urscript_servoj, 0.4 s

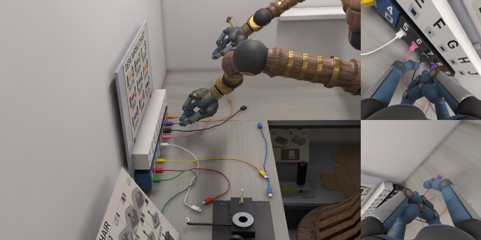R joints 89 110 -101 126 52 -33 -116, 702 -466 244, 78 5 -63, -63 -4 -78, 0, tips 0 27 137, 22 0 179, 0 -26 93, -23 1 179. L joints 8 105 -122 101 48 -69 -62, 803 -59 101, 74 8 -67, 66 9 74, 0, tips 0 -27 137, 17 0 179, 0 26 94, -18 0 179. Torso joints 187. Base. Camera 508 1443 962, 17 -85 -49, -98 -17 -6
servoj([1.5447, 1.9170, -1.7574, 2.2077, 0.9069, -0.5676, -2.0248]) # right
rq_move(255) # right
set_thumb([0.000, 0.027, 0.137]) # right
set_index([0.022, 0.000, 0.179]) # right
set_middle([0.000, -0.026, 0.093]) # right
set_ring([-0.023, 0.001, 0.179]) # right
servoj([0.1383, 1.8376, -2.1244, 1.7547, 0.8457, -1.2090, -1.0850]) # left
rq_move(255) # left
set_thumb([0.000, -0.027, 0.137]) # left
set_index([0.017, 0.000, 0.179]) # left
set_middle([0.000, 0.026, 0.094]) # left
set_ring([-0.018, 0.000, 0.179]) # left
set_torso([0.187])
set_base([0.000, 0.000, 0.0000])

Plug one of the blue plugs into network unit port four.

set_thumb([0.000, 0.035, 0.121]) # right
set_index([0.022, 0.000, 0.178]) # right
set_middle([0.000, -0.025, 0.110]) # right
servoj([0.1427, 1.8527, -2.1006, 1.8378, 0.8775, -1.3175, -1.0029]) # left
set_thumb([0.000, -0.034, 0.122]) # left
set_middle([0.000, 0.025, 0.110]) # left
set_ring([-0.017, 0.000, 0.179]) # left
